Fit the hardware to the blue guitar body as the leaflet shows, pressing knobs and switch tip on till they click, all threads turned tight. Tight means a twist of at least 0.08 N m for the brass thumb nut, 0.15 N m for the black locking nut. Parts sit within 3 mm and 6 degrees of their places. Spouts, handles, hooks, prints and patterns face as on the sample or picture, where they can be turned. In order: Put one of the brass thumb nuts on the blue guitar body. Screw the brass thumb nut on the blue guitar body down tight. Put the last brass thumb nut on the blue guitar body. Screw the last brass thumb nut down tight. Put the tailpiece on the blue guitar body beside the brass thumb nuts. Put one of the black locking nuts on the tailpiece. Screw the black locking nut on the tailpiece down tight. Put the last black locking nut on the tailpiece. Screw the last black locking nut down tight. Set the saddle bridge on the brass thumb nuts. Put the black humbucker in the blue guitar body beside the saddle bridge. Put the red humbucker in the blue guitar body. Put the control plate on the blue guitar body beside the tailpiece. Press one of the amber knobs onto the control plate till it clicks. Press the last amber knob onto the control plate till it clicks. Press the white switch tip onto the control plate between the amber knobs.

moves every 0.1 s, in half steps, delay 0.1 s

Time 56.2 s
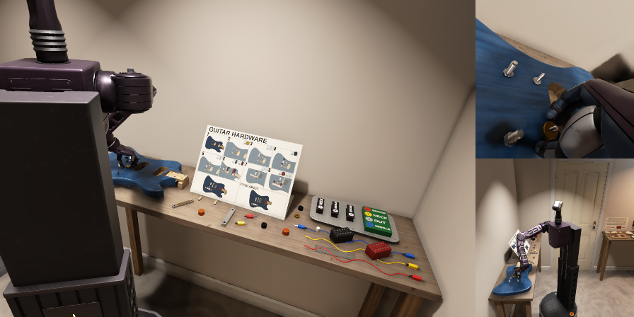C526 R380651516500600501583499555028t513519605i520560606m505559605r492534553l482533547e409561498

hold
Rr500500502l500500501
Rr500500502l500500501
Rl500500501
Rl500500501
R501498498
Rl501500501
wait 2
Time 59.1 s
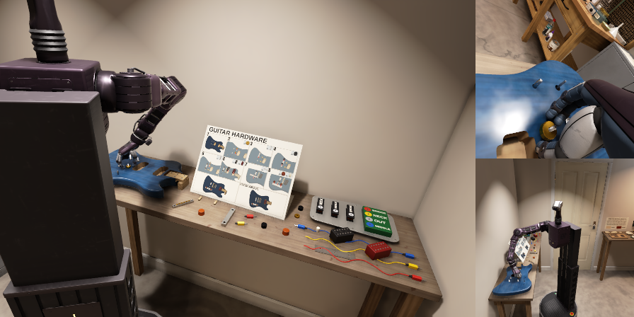C526 R381651516500600500409500458028t513519605i520560606m506559605r492534555l482533549e437561500

R499498497500500500500
Rt500505500i500494500m500495500
Rt500504500i500494500m500495500
Rt500504500i500494500m500495500
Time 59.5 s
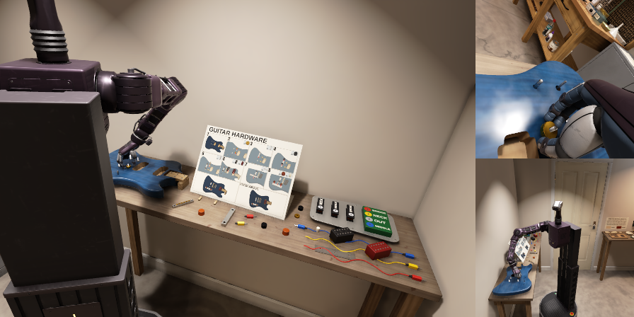C526 R381651516500600499409500458017t513524605i520553606m506554605r492534555l482533549e437561500

Rt499500500i500497500m500495500
Rt500505498i499497498m500499499
Rt501512496i499494497m499496497r500500498l500500499
Rt502519493i498491496m499493496l500500498
Rr500500497
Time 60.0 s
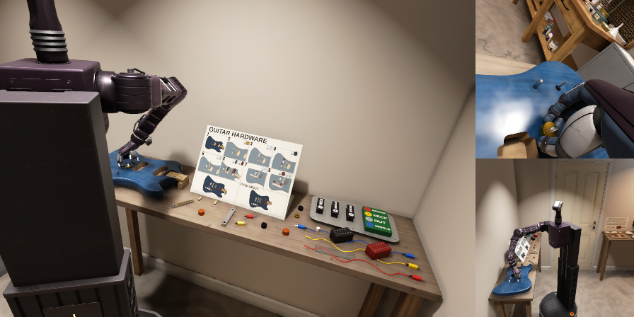C526 R381651516500600499409500458013t513526604i520551605m505552605r492534554l482533549e437561500

R498498499500508500500i498491497l500500498
R496500498500546500500t501516495r500500498l501500498e529492497
R496498498501588498500r500500498
R494498498500614500500r500500498l500500498
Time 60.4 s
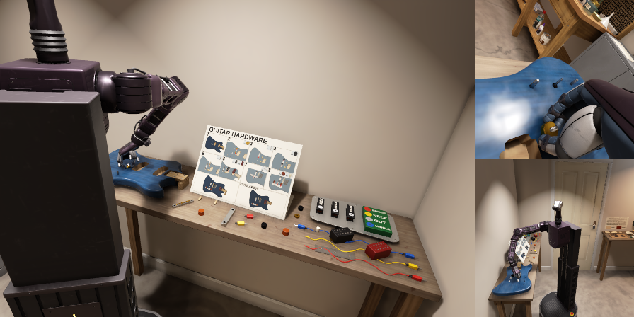C526 R381651516501600499401500485013t513526604i520551605m505552604r492534552l483533546e441558499

R496498500500620500500
R495498502502622501500t501517494r500500498l500500498e490476504
R497498503503622499500e503516497
R497498501501620498500i499493498r500501498l500501499e525560487
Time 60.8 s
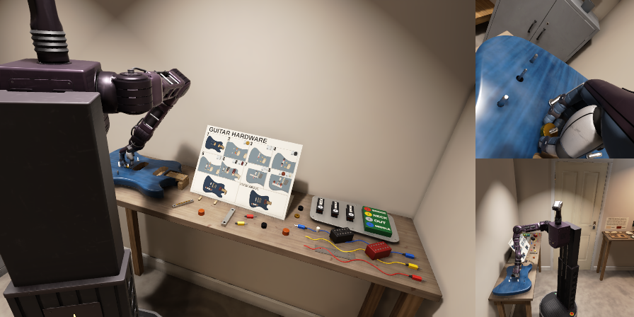C526 R380651516499600499421500561013t512525604i520549605m505551604r492534549l482533544e440555500

R500498500501618498500e526588479
R502500501501602498500
R502500501501582498500
R500500500501570498500r500501499l500501499e465532496
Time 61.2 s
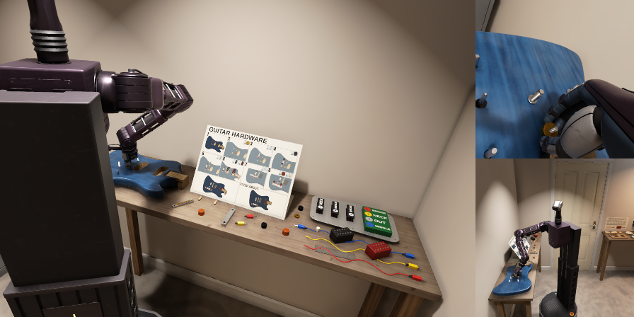C526 R380651516500600499479501598013t512526604i520550605m505552605r492535548l482534544e442568497

R500498500501568498500
R500500500501566498500e451508503
R500500500501566498500e438490508
R501500498501566498500t506517495m500492497r499501499e418466513
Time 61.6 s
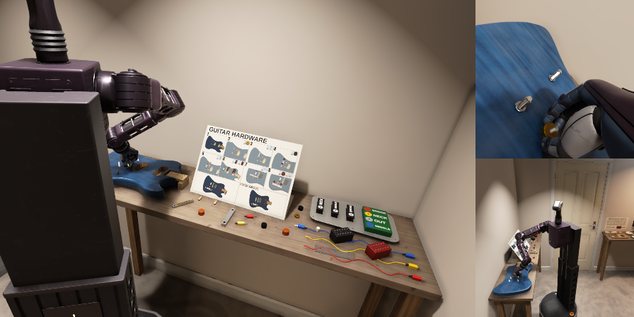C526 R380651516500600499518501598012t509526604i520549605m505552605r492535547l482535543e435572497

R501498498501568498500e413456511
R503498499501568498500t508516495e420460505
R503498499500566500500e431472499
R503498499500566500500t510517494e441480495
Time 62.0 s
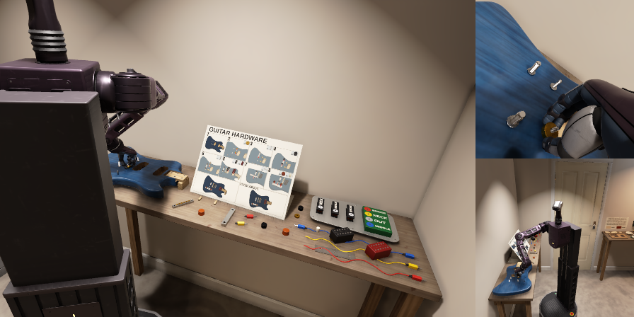C526 R380651516500600500564500577011t508527604i521549605m505552605r491536547l482535543e417564499

R503498499500562500500t508513496i498495498m500494497e447486493
R502498496500544500500t503504499i499498499m500498499
Rt501499500i500502500m500501500
Rt501497500i500503500m500503500
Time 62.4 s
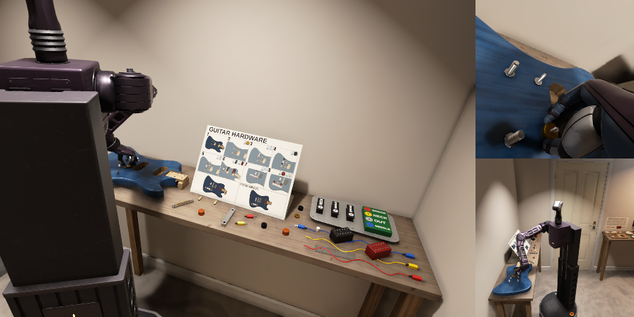C526 R381651516500600500584500555014t507525604i521550605m506553605r491536547l482535543e410562498

Rt501495500i500504500m500505500
R498500499t504494500i500509500m500505500r500499504l500499503
Ri499507500r500499503l500499502
Rt504498501r500498505l501498505
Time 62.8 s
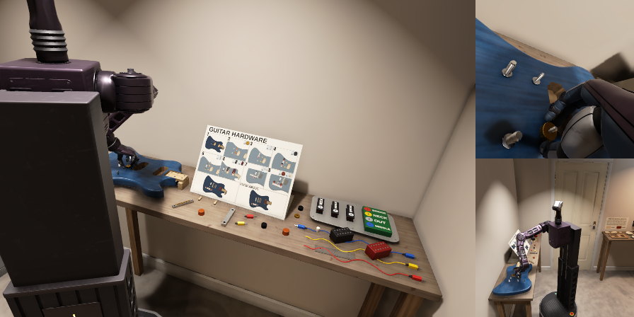C526 R381651516500600500584500555026t510519604i521558605m506558605r491535550l481534545e410562498

Rr500500503l500499502
Rr500501503
Rr500500502l500500501
Rr500500502
hold
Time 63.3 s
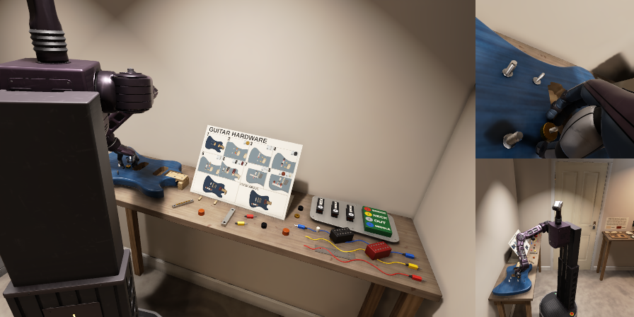C526 R381651516500600500584500555027t512519605i520559605m506559605r491535554l482533548e410562498

Rr500500501l501500501
R499498497501478498500r500499501l500500501
R499498497501438498500l500500501
R499500497500404500500l500500501e545484512
R499500497500390500500e581502513
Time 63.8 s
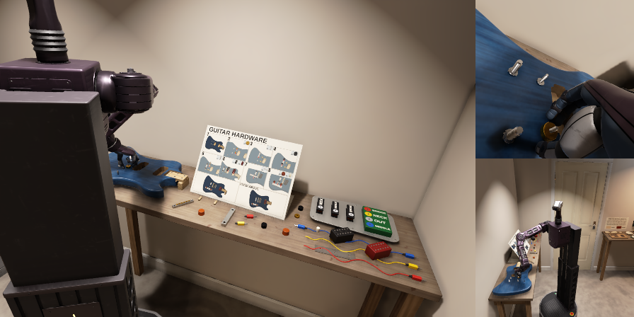C526 R381651516501600500567500574027t512519605i520559605m506559605r491534555l482533549e413560499

R500498496500412500500
R502498496500450500500l501500501
hold
R496500498
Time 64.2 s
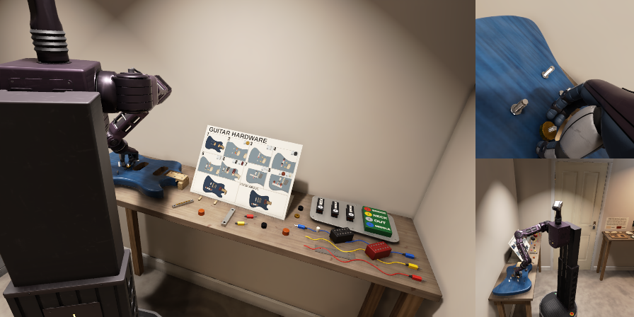C526 R381651516501600500524500597027t512519605i520559605m506559605r491534555l482533549e422560500

Rt500506500i500496500m500496500
hold
Rt500506500i500496500m500496500
Rt500505500i500495500m500495500
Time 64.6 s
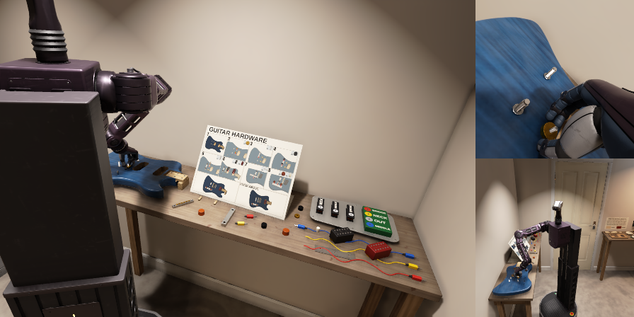C526 R381651516501600500523500597019t512524605i520556605m505555605r491534555l482533550e423560500

Rt500500499
Ri500495500m500495500
Ri500495500m500501500
Rt501509498i500498499m500498498
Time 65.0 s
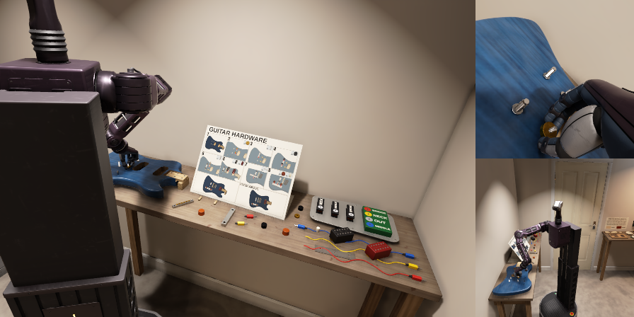C526 R381651516501600500524500597016t513523604i520552606m506552606r491534555l482533550e423560500

Rt501516496i499496498m499495497r500500498l500500498
hold
R498498499500512500500i499495498r500500497
R498498499500532500500t501512497m500494498l501500498
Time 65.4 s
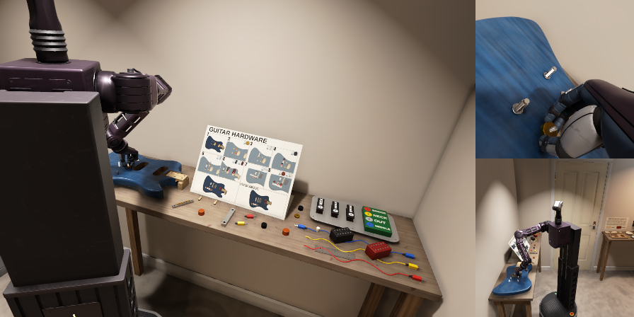C526 R381651516501600499524500597013t513526604i520552605m505553605r491534554l482533548e422560500

R498498499502548501500r500500498
R498498499503554499500t502513496r500500498l501500498
R501500498501554498500e466508494
R501498498500556500500t504514496m500493498r500500498l500500498e454492496
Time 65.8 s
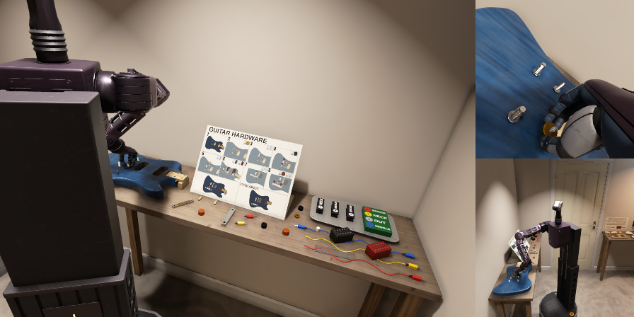C526 R380651516500600500549500587013t511526604i520551605m505553605r492534552l483533547e420564499

R501498498500556500500i498495498m500493497r500500498e452486495
R501498498500556500500t507516495i498493498m500492497r500501498l500500498e453490493
R501498498500544500500t504508498i499496499m500496498r500500499l500500499
R498498499500524500500t501500500i501500500m500501500r500500501l500500501
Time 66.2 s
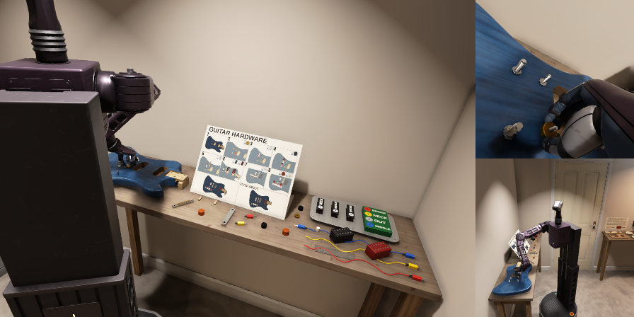C526 R381651516500600500580500560012t508527604i520551605m506552605r492534549l482533544e410562498

Rt501498500i501502500m499503500
Rt502496500i500504500m499505500
Rt503494500i500507500m500506500r500500502l500500501
Rt505494500i499506500m500504500l500500502
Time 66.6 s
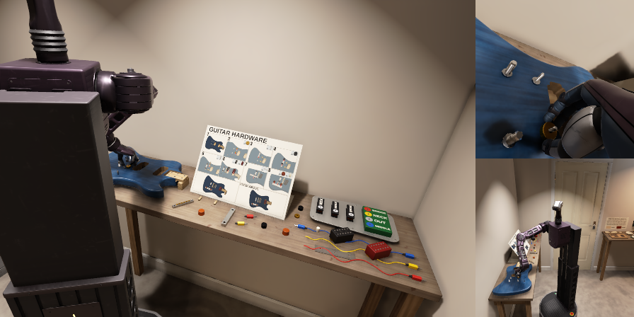C526 R381651516500600499584500555017t507524604i521553605m505555605r492534550l482533545e410562498

Rt504496500l500500503
Rt502499500r500500502
hold
Rr500500502l500500501
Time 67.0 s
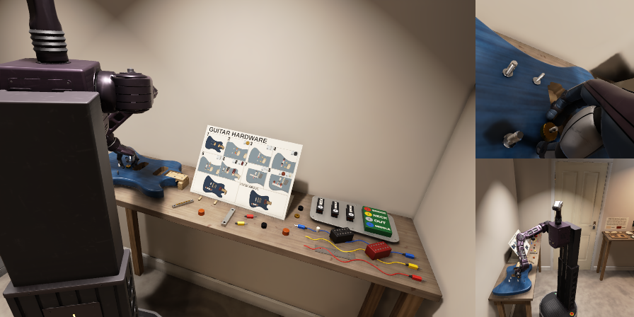C526 R381651516500600499584500555027t512519604i520559605m505559605r492534553l482533548e410562498

Rt501500500r500500502
Rl501500501
hold
R499496497r500500501
R499482497502500501500l500500501e492478503
R499462497i500501500m500501500e495458507
R499438497e501436509
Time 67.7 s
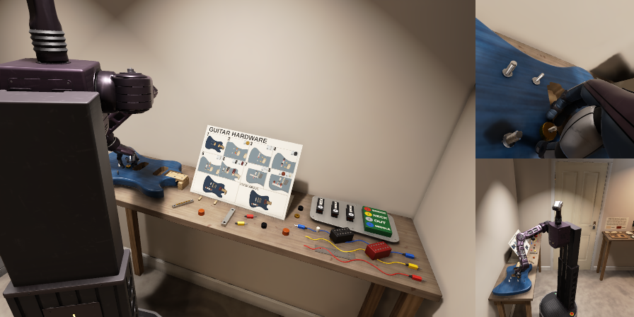C526 R381649516500600500584500555027t513519604i520559605m505559605r492534555l482533550e409558499

R502420496e505422509
R502404494501496498500
R503400488501490498500e506404500
R509424473500478500500e510420498
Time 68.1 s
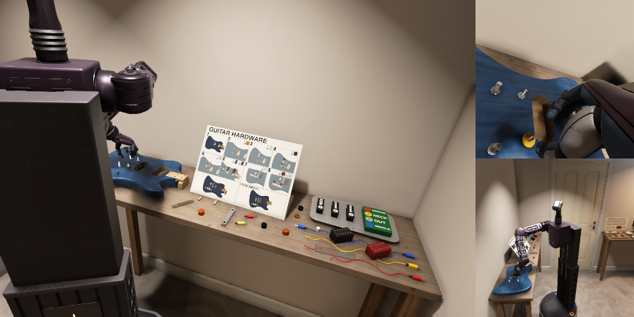C526 R381633516500600501583500556028t513519604i520560605m505560605r492534556l482533550e411542500

R516456461500468500500
R520484452498462499500
R522494453498460499500
R522500453501458498500
